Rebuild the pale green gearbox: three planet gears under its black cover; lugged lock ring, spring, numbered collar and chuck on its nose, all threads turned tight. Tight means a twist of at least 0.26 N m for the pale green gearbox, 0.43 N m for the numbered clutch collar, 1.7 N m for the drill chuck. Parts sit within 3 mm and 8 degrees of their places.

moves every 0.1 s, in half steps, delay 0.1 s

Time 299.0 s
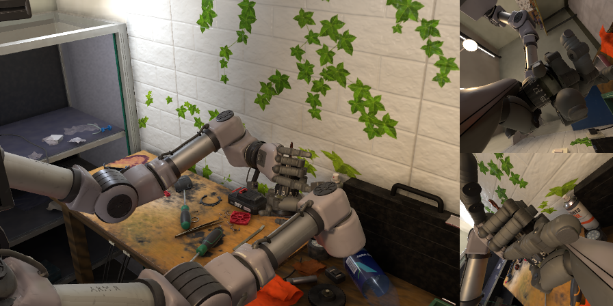C525 R516638481409510539541528587000t528557606i526608622m505532596r489554622l460602603e485624389 L543622477595509471525530592000t527433595i527388622m505469579r490474571l460398603e436628474

hold
hold
hold
Lt492505509i499507503m500496511r500497512
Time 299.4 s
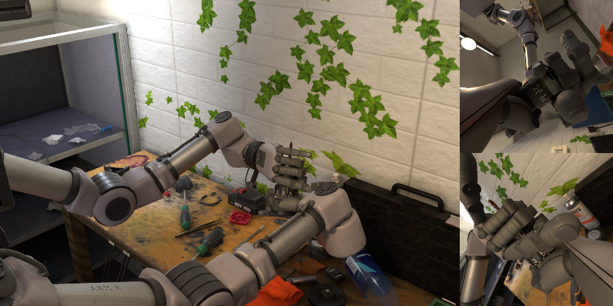C525 R515638481408510539540528587000t528557606i526608622m505532596r489554622l460602603e486624389 L543622478596509472524530592000t527433595i527388622m505469580r490474572l460398603e435629473

Lt482530522m500495512r500496512
Lt482532521m500494512r500495512
Lt485533514m500492512r500493512
Lt485539507m500492512r500493512
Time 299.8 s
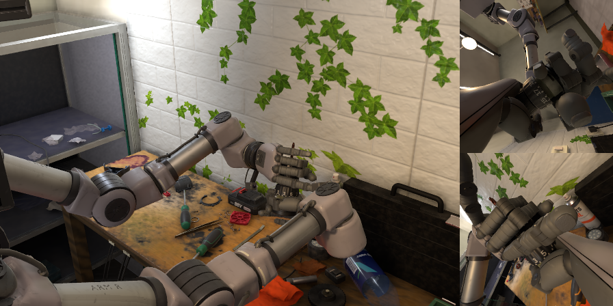C525 R515638481408509538539528588000t528557606i526608622m505532596r489554622l460602603e486623389 L543622477596509473524531592016t513460617i526395624m505464592r490470586l460398603e435629473

Lt490536503m500490511r499492511
Lt493530500m500489510r499490511
Lt496520499m500488510r499489510
Lt498509500m500487509r499488510
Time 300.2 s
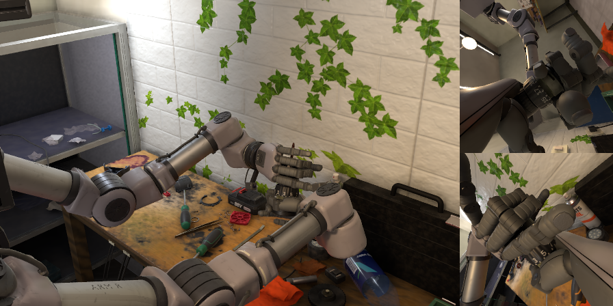C525 R515638481408509538539528588000t528557606i526608622m505532596r489554622l460602603e486623389 L543622477596509473524531592065t500502621i526395624m505451607r489458601l460398603e435629473

L501500502t499504500m500486508r499487509
Lt500502500m500486507r499486508
Lt500501500m500485506r499486507
Lm500484505r499485506
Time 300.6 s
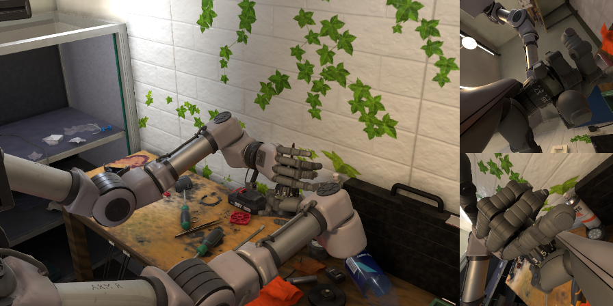C525 R515638481408509538539528588000t528557606i526608622m505532596r489554622l460602603e486623389 L543622478596509473523531592081t498510621i526395624m505433618r488441613l460398603e435629473

L501502502498496501500m500484504r499484504
L501502504498490504500m500483503r499484503
L498504507497482505500m500483501r499483502
L498504510497476505500m500485501r499485501
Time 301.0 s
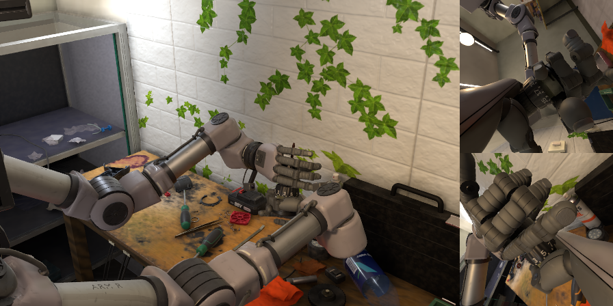C525 R515638481408509538539528588000t528557606i526608622m505532596r489554622l460602603e486623389 L543622478597511478518532593092t498510621i526395625m505412624r486420619l460398603e434631472

L496506511497472508500m500489501r499488501
L498506513498468510500m500492501r499492501
L498504513498468510500m500494501r499494501
L498504510501466510500r499494501
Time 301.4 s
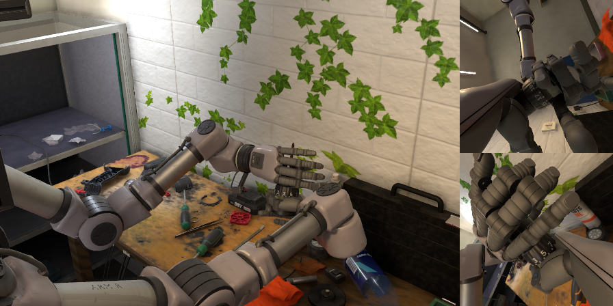C525 R515638481408509538539528588000t528557606i526608622m505532596r489554622l460602603e486623389 L542624482599517499495535594096t498510621i526395625m505397625r485405621l460398603e428640467

L499504511502466511500m500498500r499494501
L499504511504468510500r499494500
L501502510504472510500r499494500
L499502508504474510500i500499500
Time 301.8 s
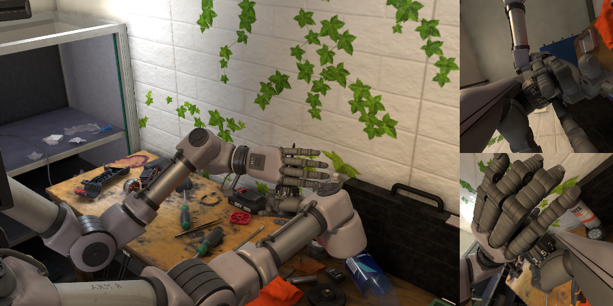C525 R515638480408509538539528588000t528558605i526608622m505532596r489554622l460602603e486623389 L541625485594525522470532590096t498510621i526395625m505394625r484397622l460398603e427645457

L501502507504482507500
L501502504504488505500
Li500498499
hold
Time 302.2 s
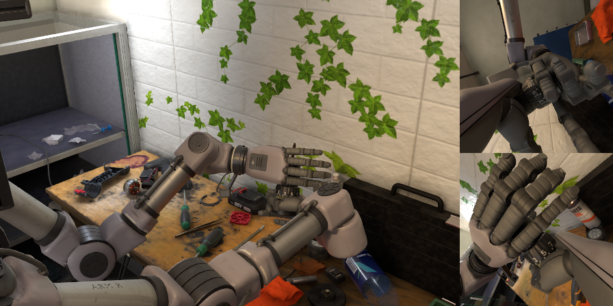C525 R515638481408508538538529588000t529558605i526608622m505532597r489554622l460602603e487623389 L541626487590528534458528586096t498510621i526395625m505394625r484394622l460398603e428647450

Li500497499
Li501494498
Lt517498503i501493497m500508500r501506500
Lt521486504i501493497m500518501r501515502
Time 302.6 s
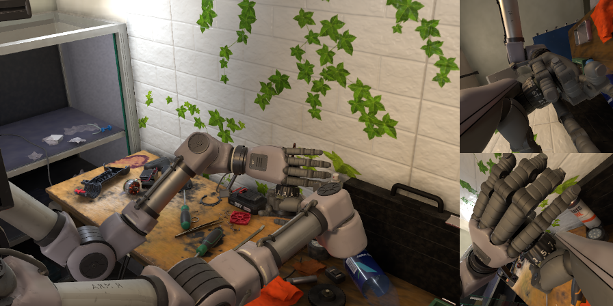C525 R515638481408508538538529588000t529558605i526608622m505532597r489554622l460602603e487623389 L541626487590528534458528586096t499510621i526392623m505394625r484394622l460398603e428647449

Lt522474504i501493496m500518500r502518502
L503500500500498500500t517461501m500512502r502518501
Lt511459494i500502501m500512501r502518499
L503500500t506458486i500503501m500512501r501517499
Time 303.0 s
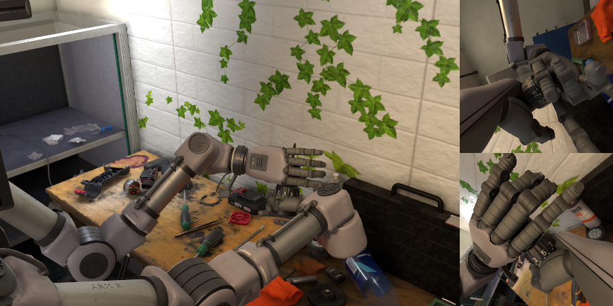C525 R515638481408508538538529588000t529558605i526608622m505532597r489554622l460602603e487623389 L541626487589529535458528586061t527477626i527388622m505414627r486416624l460398603e428647449

Lt503461479i500504501m500513499r501515499
Lt501466474i499505502m500513499r501513498
Lt500472471i499509502m500513498r501513498
Lt499477466m500512498r501513497
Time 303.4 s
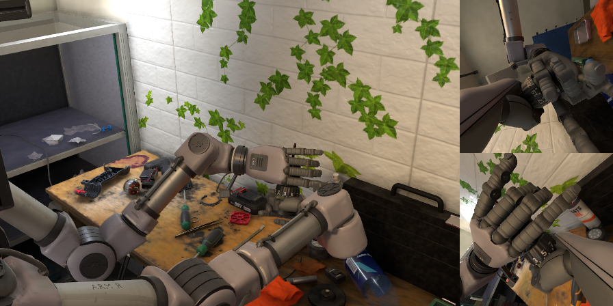C525 R515638480408508538539528588000t529558605i526608622m505532597r489554622l460602603e487623389 L541626487589528535458528586007t531434606i526393624m505431626r488436622l460398603e428647449

Lt499479466i500504501m500512498r501512497
Lt499481465m500512497r501512496
L502498499498500501500t499483468m500512497r501512496
Lt498483470i500502500m500512496r501511496
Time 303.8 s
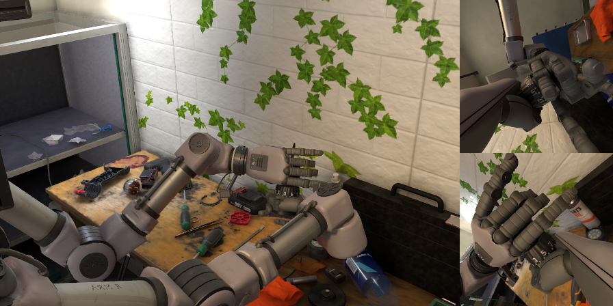C525 R515638480408509538539528588000t529558605i526608622m505532596r489554622l460602603e486623389 L541626487590528535458528586000t532430597i526398625m505444624r489449618l460398603e428647449

Li500503501m500513494r501513491
Lt497483473i500503501m500515490r501514490
Lt497482473i500503501m500514490r501513489
Li500503500m500514489r501512489
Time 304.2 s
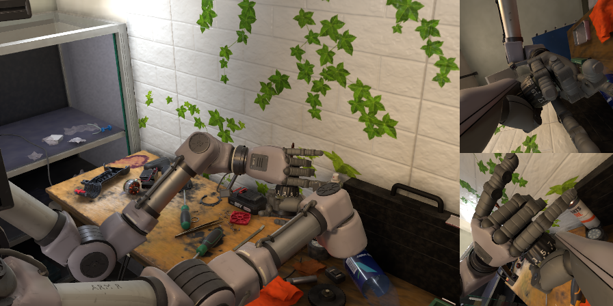C525 R515638480408509538539529588000t528558605i526608622m505531596r489554622l460602603e486623389 L541626487590529534458527587000t531431596i525401626m505455618r490461611l460398603e428646449

Li500503500m500513488r501512488
Lm500512488r501511488
Lt501481471i500503501m500512488r501510488
Li500503500m500511487r501509487
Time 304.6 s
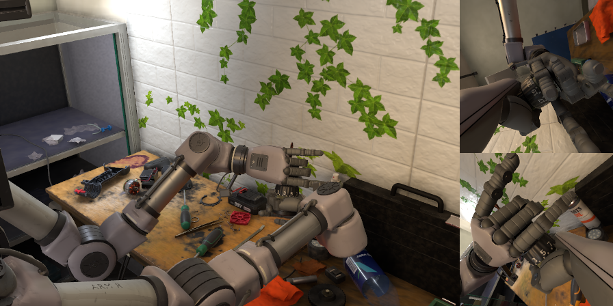C525 R515638480408509538539529588000t528557605i526608622m505531596r489554622l460602603e486623389 L541626487590529534458527587000t529432597i525405626m505462609r490468601l460398603e428646449

Li500503500m500510487r501509487
hold
hold
Lt498481472m500504492r500507487
